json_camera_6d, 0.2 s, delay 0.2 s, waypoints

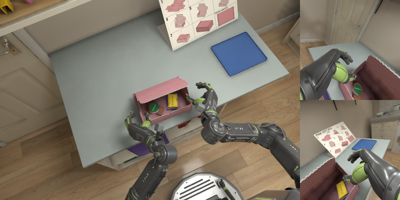R 183 -34 910, -50 -31 81, 69 -70 16, 51, tips 15 14 125, 24 80 126, 6 80 126, -10 40 66, -21 40 59. L -43 61 906, 4 -58 81, 100 -2 -7, 38, tips 15 -20 125, 24 -73 125, 6 -73 125, -10 -40 65, -22 -40 59. Base. Camera 1867, -9 -38 -92
{"right": {"position": [0.183, -0.034, 0.910], "rotation": [-0.521, -0.641, -0.564, 0.695, -0.702, 0.156], "gripper": 0.051, "thumb": [0.015, 0.014, 0.125], "index": [0.024, 0.080, 0.126], "middle": [0.006, 0.080, 0.126], "ring": [-0.010, 0.040, 0.066], "little": [-0.021, 0.040, 0.059]}, "left": {"position": [-0.043, 0.061, 0.906], "rotation": [-0.053, -0.811, -0.582, 0.998, -0.017, -0.067], "gripper": 0.038, "thumb": [0.015, -0.020, 0.125], "index": [0.024, -0.073, 0.125], "middle": [0.006, -0.073, 0.125], "ring": [-0.010, -0.040, 0.065], "little": [-0.022, -0.040, 0.059]}, "base": [0.000, 0.000, 0.000]}

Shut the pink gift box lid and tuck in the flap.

{"right": {"position": [0.196, -0.071, 0.879], "rotation": [-0.724, -0.476, -0.500, 0.491, -0.864, 0.111], "gripper": 0.060, "thumb": [0.015, 0.009, 0.124], "index": [0.024, 0.084, 0.126], "middle": [0.006, 0.085, 0.126], "ring": [-0.010, 0.040, 0.065], "little": [-0.021, 0.039, 0.060]}, "left": {"position": [-0.062, 0.065, 0.919], "rotation": [0.021, -0.702, -0.712, 0.970, 0.187, -0.155], "gripper": 0.038, "thumb": [0.015, -0.020, 0.124], "index": [0.024, -0.073, 0.125], "middle": [0.006, -0.073, 0.125], "ring": [-0.010, -0.040, 0.066], "little": [-0.021, -0.039, 0.060]}, "base": [0.001, 0.000, 0.000]}
